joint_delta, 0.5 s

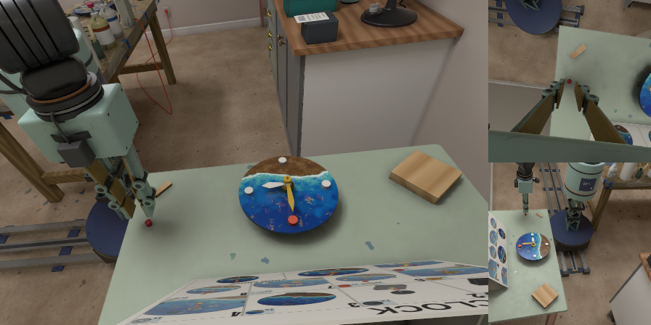R joints 55 42 126 1 12 35, 384 -500 70, 0 0 -100, 100 0 0, 29. Torso joints 231. Camera 631 -840 493, -5 71 -70, 99 -3 -11

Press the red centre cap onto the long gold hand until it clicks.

R498527499485473516500
